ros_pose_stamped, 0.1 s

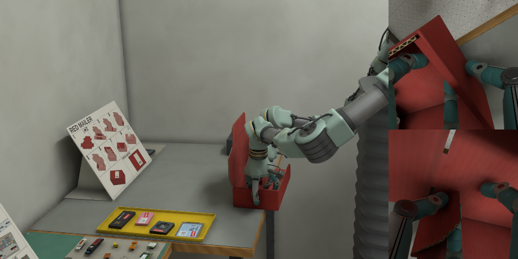R 532 -117 806, 23 8 -97, 20 97 13, 28, tips 0 -16 148, 40 25 147, 3 1 138. L 510 62 819, 3 -11 -99, 9 99 -11, 38, tips 0 26 146, 38 -22 146, -7 -9 148. Base. Camera 335 1650 1520, 22 -93 -28, -97 -22 -5
right_pose: {position: {x: 0.5315, y: -0.1169, z: 0.8059}, orientation: {x: 0.106, y: 0.986, z: 0.054, w: 0.113}}
right_gripper: {position: 0.0280}
right_thumb: {thumb_x: 0.0000, thumb_y: -0.0162, thumb_z: 0.1480}
right_index: {index_x: 0.0400, index_y: 0.0246, index_z: 0.1470}
right_middle: {middle_x: 0.0027, middle_y: 0.0007, middle_z: 0.1379}
left_pose: {position: {x: 0.5103, y: 0.0622, z: 0.8187}, orientation: {x: 0.044, y: 0.997, z: -0.056, w: 0.017}}
left_gripper: {position: 0.0384}
left_thumb: {thumb_x: 0.0000, thumb_y: 0.0258, thumb_z: 0.1459}
left_index: {index_x: 0.0382, index_y: -0.0224, index_z: 0.1462}
left_middle: {middle_x: -0.0074, middle_y: -0.0089, middle_z: 0.1475}
base: {forward: 0.0000, left: 0.0000, turn_left: 0.000}

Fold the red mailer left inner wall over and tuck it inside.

right_pose: {position: {x: 0.5314, y: -0.1157, z: 0.7962}, orientation: {x: 0.104, y: 0.986, z: 0.051, w: 0.119}}
right_gripper: {position: 0.0378}
right_thumb: {thumb_x: 0.0000, thumb_y: 0.0051, thumb_z: 0.1374}
right_index: {index_x: 0.0454, index_y: 0.0268, index_z: 0.1488}
right_middle: {middle_x: 0.0116, middle_y: -0.0198, middle_z: 0.1214}
left_pose: {position: {x: 0.5101, y: 0.0641, z: 0.8167}, orientation: {x: 0.043, y: 0.997, z: -0.054, w: 0.016}}
left_gripper: {position: 0.0086}
left_thumb: {thumb_x: 0.0000, thumb_y: -0.0068, thumb_z: 0.1269}
left_index: {index_x: -0.0023, index_y: 0.0012, index_z: 0.1263}
left_middle: {middle_x: 0.0277, middle_y: 0.0170, middle_z: 0.1088}
base: {forward: 0.0001, left: 0.0000, turn_left: 0.000}
